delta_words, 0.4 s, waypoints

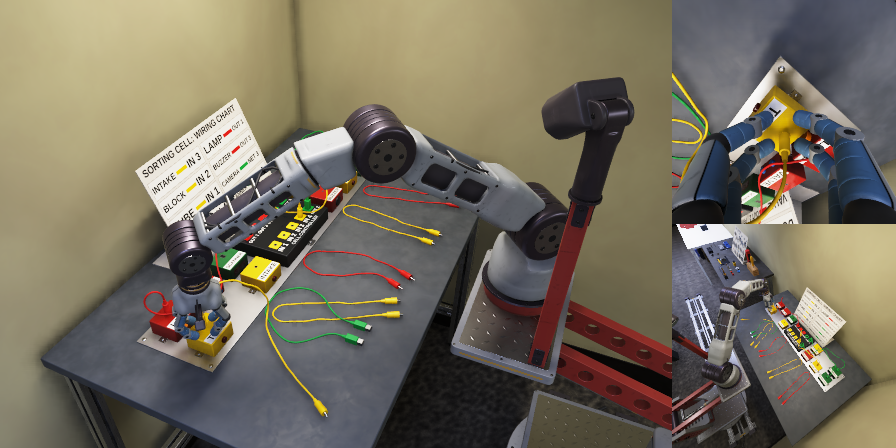R -293 862 813, -9 98 20, -96 -3 -28, 21, tips 18 -19 147, 18 18 146, -18 19 147, -18 -19 147. Base. Camera 930, -1 60 80, 100 2 0

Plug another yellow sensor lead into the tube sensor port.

R up 6 open 2t500500500i500501500m500500500r500499500 B500500500
